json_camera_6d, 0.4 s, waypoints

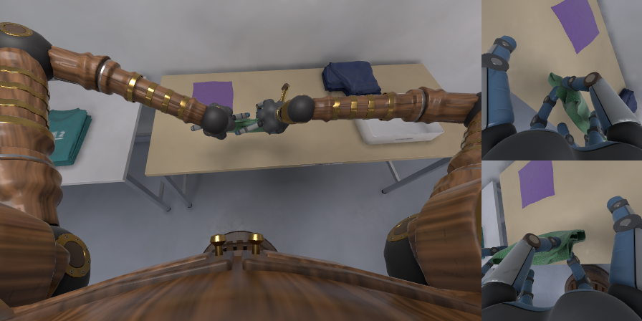R 85 -173 834, -33 -8 94, 44 87 23, 8, tips 0 -16 178, 115 0 177, 0 12 176, -116 0 177. L -90 -164 827, -6 -18 98, -24 -95 -19, 8, tips 0 15 176, 115 0 177, 0 -12 174, -123 0 175. Base. Camera 1703, 0 -47 -88
{"right": {"position": [0.085, -0.173, 0.834], "rotation": [0.837, -0.489, 0.246, 0.439, 0.868, 0.230], "gripper": 0.008, "thumb": [0.000, -0.016, 0.178], "index": [0.115, 0.000, 0.177], "middle": [0.000, 0.012, 0.176], "ring": [-0.116, 0.000, 0.177]}, "left": {"position": [-0.090, -0.164, 0.827], "rotation": [-0.970, 0.244, -0.011, -0.238, -0.953, -0.187], "gripper": 0.008, "thumb": [0.000, 0.015, 0.176], "index": [0.115, 0.000, 0.177], "middle": [0.000, -0.012, 0.174], "ring": [-0.123, 0.000, 0.175]}, "base": [0.000, 0.000, 0.000]}

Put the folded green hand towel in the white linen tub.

{"right": {"position": [0.085, -0.172, 0.833], "rotation": [0.836, -0.489, 0.248, 0.439, 0.868, 0.231], "gripper": 0.000, "thumb": [0.000, -0.008, 0.173], "index": [0.116, 0.000, 0.177], "middle": [0.000, 0.003, 0.171], "ring": [-0.116, 0.000, 0.176]}, "left": {"position": [-0.090, -0.164, 0.827], "rotation": [-0.970, 0.244, -0.013, -0.238, -0.953, -0.188], "gripper": 0.000, "thumb": [0.000, 0.011, 0.174], "index": [0.115, 0.000, 0.177], "middle": [0.000, -0.007, 0.171], "ring": [-0.129, 0.000, 0.171]}, "base": [0.050, -0.045, -0.084]}
